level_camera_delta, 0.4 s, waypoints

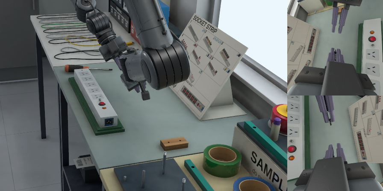R 20 668 1423, 12 71 70, 82 -47 33, 14. L -26 653 1511, 55 69 -46, -83 47 -29, 7. Base. Camera 786, 2 44 90, 100 -5 0

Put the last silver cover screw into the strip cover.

R495506435448500510500 L419513576523492535493 B500500500
